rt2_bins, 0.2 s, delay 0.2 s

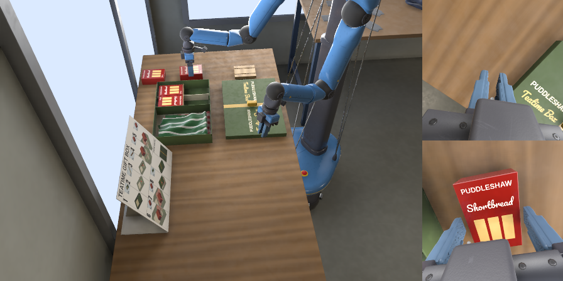R 495 -470 54, 0 0 -100, -45 -89 0, 94. L 504 216 142, 21 0 -98, 0 -100 0, 16. Base. Camera 1256 1113 1397, -32 -58 -75, -85 52 -4

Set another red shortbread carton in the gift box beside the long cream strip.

0 128 128 127 128 127 128 0 128 128 128 128 128 128 212 128 128 128
